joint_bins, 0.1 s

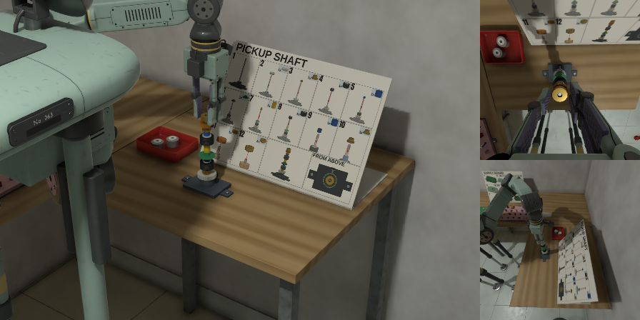R joints -63 114 67 117 58 98 -60, 600 -20 193, 0 0 -100, -1 -100 0, 34. Torso joints 573. Base. Camera -683 -969 953, 73 49 -48, 56 -83 1

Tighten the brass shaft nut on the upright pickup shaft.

128 128 128 128 128 128 88 72 127 128 128 128
